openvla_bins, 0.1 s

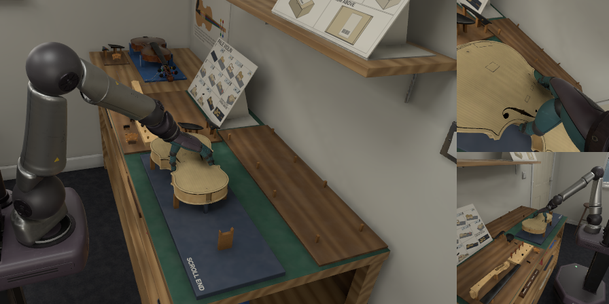R -126 41 1241, -5 85 52, 91 -17 37, 96, tips 16 2 124, 21 117 117, 4 112 122, -11 115 117, -28 105 101. Base. Camera 775, 8 -85 -52

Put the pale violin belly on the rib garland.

129 128 129 128 128 128 223 129 106 129 128 145 123 127 134 127 129 134 126 128 128 128 128 128 128
